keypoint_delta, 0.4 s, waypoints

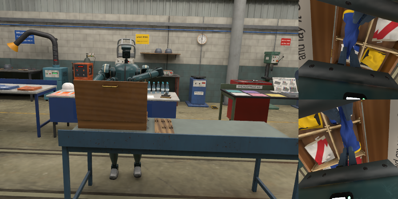R -294 455 2023, 12 96 -24, -3 -24 -97, 4. L -206 450 2013, -14 96 -25, 4 26 97, 11. Base. Camera 663, 1 20 98, 100 -3 0

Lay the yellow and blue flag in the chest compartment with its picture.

R500499499499501507498500498 L500499500499500498499502506 B500474500
